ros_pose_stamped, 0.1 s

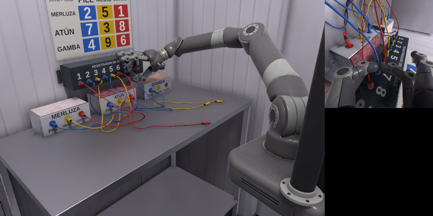R 801 132 163, 23 89 -38, -7 41 91, 0, tips 0 -13 157, 30 95 176, 0 8 160, -30 94 176. Base. Camera -266 682 475, 76 -52 -39, -58 -82 -2
pose: {position: {x: 0.8011, y: 0.1323, z: 0.1631}, orientation: {x: 0.034, y: 0.831, z: 0.542, w: 0.119}}
gripper: {position: 0.0000}
thumb: {thumb_x: 0.0000, thumb_y: -0.0134, thumb_z: 0.1571}
index: {index_x: 0.0303, index_y: 0.0949, index_z: 0.1761}
middle: {middle_x: 0.0000, middle_y: 0.0084, middle_z: 0.1595}
ring: {ring_x: -0.0303, ring_y: 0.0943, ring_z: 0.1763}
base: {forward: 0.0000, left: 0.0000, turn_left: 0.000}

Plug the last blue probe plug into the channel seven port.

pose: {position: {x: 0.8040, y: 0.1329, z: 0.1635}, orientation: {x: 0.031, y: 0.831, z: 0.541, w: 0.125}}
thumb: {thumb_x: 0.0000, thumb_y: -0.0044, thumb_z: 0.1511}
index: {index_x: 0.0303, index_y: 0.1029, index_z: 0.1720}
middle: {middle_x: 0.0000, middle_y: -0.0066, middle_z: 0.1490}
ring: {ring_x: -0.0303, ring_y: 0.1028, ring_z: 0.1723}
base: {forward: 0.0004, left: 0.0000, turn_left: 0.000}
